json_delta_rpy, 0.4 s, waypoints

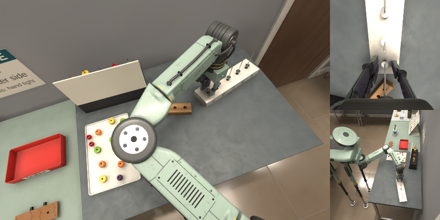R 714 -128 921, 0 0 -100, -97 -23 0, 34. Base. Camera 382 125 1486, 48 -8 -88, -34 -94 -10

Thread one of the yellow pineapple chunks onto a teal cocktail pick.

{"arm": {"position": {"x": -13.6, "y": 39.4, "z": 18.6}}, "base": {"forward": 0.3, "left": -0.5, "turn_left": 0.0}}
